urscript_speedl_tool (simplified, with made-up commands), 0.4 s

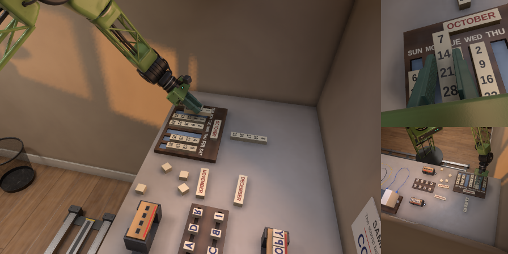R 40 639 870, 74 65 -17, -23 0 -97, 25. Base. Camera 702, 0 64 77, 100 0 0

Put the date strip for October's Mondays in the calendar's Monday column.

speedl(in_tool([-0.089, -0.055, -0.048, -0.02, 0.00, 0.02]), a=5)
rq_move(219)
set_base([0.000, 0.000, 0.000])
